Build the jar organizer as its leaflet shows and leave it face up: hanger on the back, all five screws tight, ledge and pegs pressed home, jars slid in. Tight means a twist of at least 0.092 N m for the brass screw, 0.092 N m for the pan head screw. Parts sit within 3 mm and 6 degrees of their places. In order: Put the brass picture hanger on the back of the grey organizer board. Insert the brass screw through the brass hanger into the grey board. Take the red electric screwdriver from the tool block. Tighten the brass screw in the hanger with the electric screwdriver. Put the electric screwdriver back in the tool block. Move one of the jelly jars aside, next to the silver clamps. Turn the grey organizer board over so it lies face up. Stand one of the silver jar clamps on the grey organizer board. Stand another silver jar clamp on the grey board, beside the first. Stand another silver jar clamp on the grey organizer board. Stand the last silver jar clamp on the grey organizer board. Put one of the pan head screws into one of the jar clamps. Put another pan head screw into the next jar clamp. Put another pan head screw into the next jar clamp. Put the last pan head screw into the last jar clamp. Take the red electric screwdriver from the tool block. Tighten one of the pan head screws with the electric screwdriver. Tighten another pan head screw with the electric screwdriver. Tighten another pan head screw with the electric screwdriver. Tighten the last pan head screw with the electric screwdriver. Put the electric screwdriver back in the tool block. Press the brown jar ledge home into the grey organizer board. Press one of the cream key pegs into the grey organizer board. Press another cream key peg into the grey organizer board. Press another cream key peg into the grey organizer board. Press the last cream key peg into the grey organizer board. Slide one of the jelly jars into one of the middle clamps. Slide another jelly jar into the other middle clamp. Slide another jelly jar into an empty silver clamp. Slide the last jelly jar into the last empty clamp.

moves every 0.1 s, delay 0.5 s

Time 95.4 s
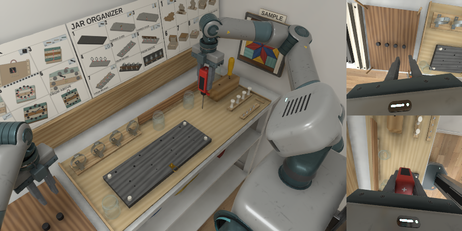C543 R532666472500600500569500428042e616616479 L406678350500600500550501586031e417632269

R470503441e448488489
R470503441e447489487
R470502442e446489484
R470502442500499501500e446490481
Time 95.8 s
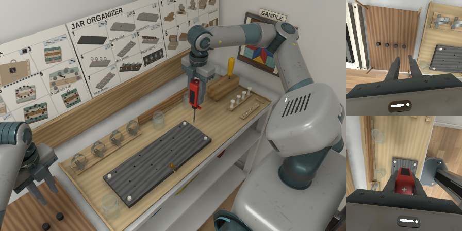C543 R521668451500600500569500428042e603613479 L406678350500600500550500586031e417632269

R471503443e446491478
R473505446e449493477
R481510460e462500483
R489516477e476508492
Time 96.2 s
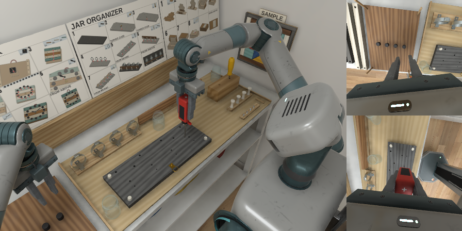C543 R510669430501600500569500428042e585607475 L406678350500600500550500586031e417632269

R497513491e490509499
R501506498e497505501
Re499502500
hold
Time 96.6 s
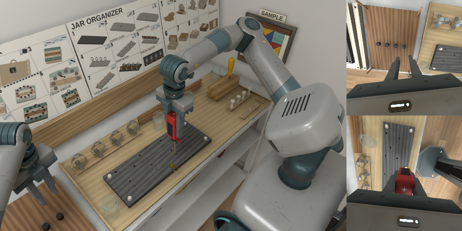C543 R500671410500600501570500428042e565603466 L406678350500600500550500586031e417632269

hold
hold
hold
R502499501
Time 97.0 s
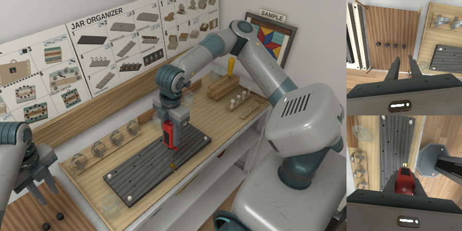C543 R498676406500600500570500428042e559605464 L406678351500600500550500586031e417632269

R503499501
hold
hold
hold
R501502500
